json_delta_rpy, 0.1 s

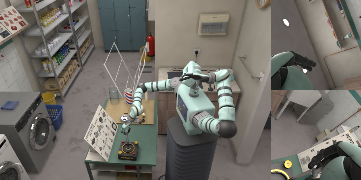R 484 -65 1109, -1 -1 -100, 97 24 -1, 15, tips 12 25 104, 20 52 105, 4 53 105. L 155 257 1711, 81 54 -21, -58 69 -44, 81, tips 13 10 103, 18 -89 104, 3 -90 105. Base. Camera 548 1127 2340, -11 -81 -57, -98 17 -6

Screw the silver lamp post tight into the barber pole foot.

{"right": {"rotation": {"roll": 0.0, "pitch": -0.1, "yaw": 10.5}, "grip": 0.20, "index": {"index_x": 0.0, "index_y": 1.1, "index_z": 0.0}}}
